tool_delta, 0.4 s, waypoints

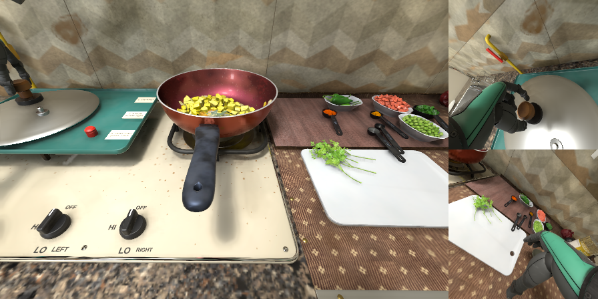R 451 200 173, 0 100 0, 0 0 100, 96, tips 15 -12 123, 21 106 124, 4 106 125, -13 107 122, -28 104 102. L -488 170 437, -1 100 0, 64 0 -77, 20, tips 0 -24 125, 30 -74 125, 7 -44 71, -10 -40 65, -21 -40 58. Base. Head 0 24. Camera 305, 0 65 76, 100 0 0

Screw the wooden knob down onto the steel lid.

L500501501500500500498t517498498i484504499m500500499l500500500 B500500500
